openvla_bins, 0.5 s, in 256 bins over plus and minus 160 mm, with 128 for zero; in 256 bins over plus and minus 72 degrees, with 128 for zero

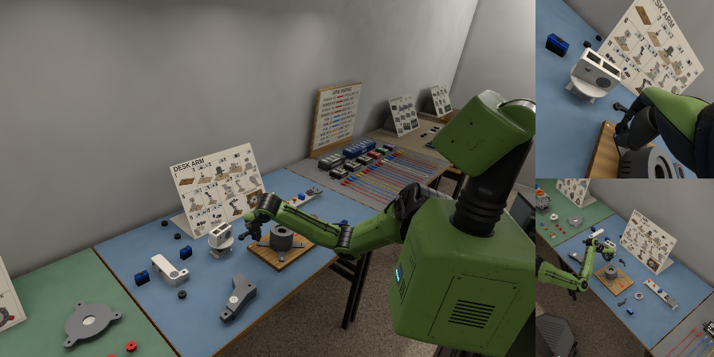R -47 211 1205, 11 83 55, -55 -41 72, 11, tips 15 29 125, 16 64 126, 7 44 65, -10 42 58. Base. Camera 826, 6 -88 -46

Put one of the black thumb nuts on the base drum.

136 138 148 128 132 130 0 128 128 128 128 128 128 128 128 128 128 128 128 128 128 128
